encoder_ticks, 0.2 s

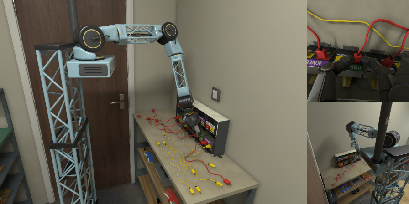R joints -28 82 -25 99 -45 -31 -36, 723 90 66, 35 12 -93, -34 94 -1, 15, tips 0 -22 175, 30 123 158, 0 17 177, -30 122 159. Torso joints 951. Base. Camera 286 -1076 737, 11 94 -34, 99 -11 2
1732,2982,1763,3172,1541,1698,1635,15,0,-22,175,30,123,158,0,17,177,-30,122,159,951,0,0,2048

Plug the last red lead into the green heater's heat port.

1737,2985,1766,3156,1535,1704,1641,0,0,0,166,30,124,157,0,-19,159,-30,126,155,951,0,0,2048
